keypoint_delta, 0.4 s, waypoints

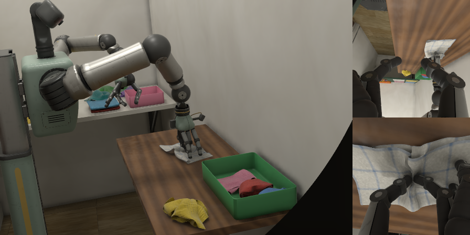R -25 667 1865, -1 100 2, 47 3 -88, 0, tips 0 -7 145, 23 79 144, 0 11 146, -23 78 145. L -252 501 2070, 17 82 -55, 95 0 30, 34, tips 0 27 145, 23 -102 129, 0 -25 147, -23 -101 131. Base. Camera 686, -3 27 96, 100 9 0

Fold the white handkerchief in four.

R499474500501501499501501498t500508497i500498501m500488495r500500500 L500500500504500501495500498t500500500i500500500m500501500r500498498 B500500500
